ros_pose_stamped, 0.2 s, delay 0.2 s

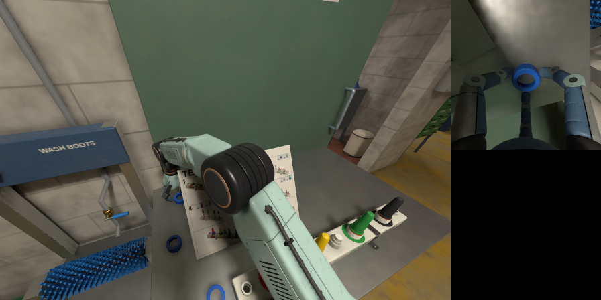R 553 214 26, 0 -1 -100, 81 58 0, 53, tips 0 -34 147, 29 17 147, -31 18 147. Base. Camera 71 179 574, 77 -29 -56, -36 -93 0
pose: {position: {x: 0.5530, y: 0.2145, z: 0.0258}, orientation: {x: 0.456, y: 0.890, z: -0.003, w: 0.002}}
gripper: {position: 0.0532}
thumb: {thumb_x: 0.0000, thumb_y: -0.0344, thumb_z: 0.1467}
index: {index_x: 0.0291, index_y: 0.0171, index_z: 0.1470}
middle: {middle_x: -0.0310, middle_y: 0.0175, middle_z: 0.1466}
base: {forward: 0.0000, left: 0.0000, turn_left: 0.000}

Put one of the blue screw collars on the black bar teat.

pose: {position: {x: 0.5528, y: 0.2146, z: 0.0230}, orientation: {x: 0.456, y: 0.890, z: -0.003, w: 0.002}}
gripper: {position: 0.0315}
thumb: {thumb_x: 0.0000, thumb_y: -0.0236, thumb_z: 0.1444}
index: {index_x: 0.0161, index_y: 0.0097, index_z: 0.1428}
middle: {middle_x: -0.0186, middle_y: 0.0106, middle_z: 0.1433}
